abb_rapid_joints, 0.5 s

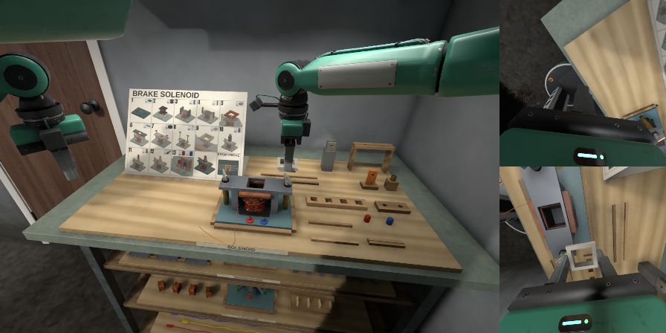R joints 29 54 -57 109 53 -81 -34, 462 -311 156, 1 0 -100, 99 -16 1, 53. L joints 13 39 -46 123 37 -99 95, 377 194 177, 1 0 -100, 64 -77 1, 0. Torso joints 945. Base. Camera -66 -195 448, 86 -2 -50, -3 -100 0
T_ROB_R: MoveAbsJ [28.8,54.4,-57.0,108.7,52.9,-80.8,-33.8], vmax, fine, tool0;
T_ROB_R: g_MoveTo 52.7;
T_ROB_L: MoveAbsJ [13.2,39.3,-46.2,123.2,36.7,-99.4,95.2], vmax, fine, tool0;
T_ROB_L: g_MoveTo 0.0;
Set_torso [945.1];
Set_base [0.0,0.0,0.0];

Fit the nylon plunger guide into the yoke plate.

T_ROB_R: MoveAbsJ [28.6,47.1,-60.1,114.7,47.1,-87.4,-23.2], vmax, fine, tool0;
T_ROB_R: g_MoveTo 43.0;
T_ROB_L: MoveAbsJ [13.2,39.2,-46.2,123.2,36.6,-99.5,95.2], vmax, fine, tool0;
Set_base [0.0,-0.1,0.0];
